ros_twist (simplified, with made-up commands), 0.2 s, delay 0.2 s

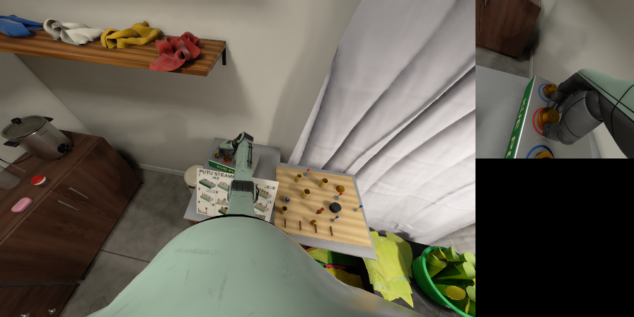R 755 40 894, 0 0 -100, 68 73 0, 31, tips 19 30 149, 31 77 150, 8 82 150, -13 49 80. Base. Camera 104 30 1747, 60 -6 -80, -7 -100 2

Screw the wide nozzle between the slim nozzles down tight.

twist: {linear: {x: 0.000, y: -0.001, z: -0.001}, angular: {x: 0.00, y: 0.01, z: -1.10}}
gripper: {position: 0.012}
thumb: {thumb_x: 0.001, thumb_y: 0.011, thumb_z: -0.002}
index: {index_x: 0.001, index_y: -0.007, index_z: -0.002}
middle: {middle_x: 0.000, middle_y: -0.008, middle_z: -0.006}
ring: {ring_x: 0.000, ring_y: 0.000, ring_z: -0.010}
cmd_vel: {linear: {x: 0.000, y: 0.000}, angular: {z: 0.00}}
